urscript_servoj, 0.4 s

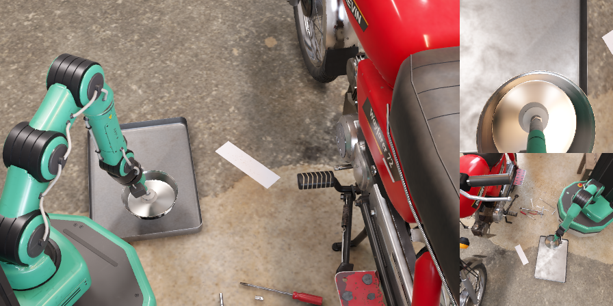R joints -12 46 14 114 4 -15 132, 491 88 76, 37 6 -93, 77 -58 27, 0. Torso joints 38. Camera -318 -809 1577, 53 41 -75, 59 -80 -2
servoj([-0.2142, 0.8072, 0.2357, 1.9840, 0.0761, -0.2686, 2.3113])
rq_move(255)
set_torso([0.038])

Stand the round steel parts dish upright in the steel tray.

servoj([-0.2793, 0.9773, 0.2449, 1.8248, 0.0658, -0.2268, 2.3196])
